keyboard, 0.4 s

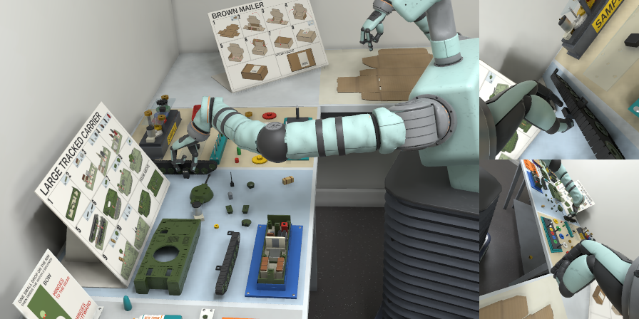R 361 718 1819, 0 100 0, -87 0 -49, 0, tips 17 37 68, 14 40 105, 5 36 63. L -232 884 1439, -2 99 -12, 99 0 -15, 17, tips 13 -18 104, 13 -60 106, 5 -37 62. Base. Camera 919, -4 52 85, 100 9 0

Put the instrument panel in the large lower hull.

L> f3 w1 x1 thumb 0 -2 0 index 0 2 0
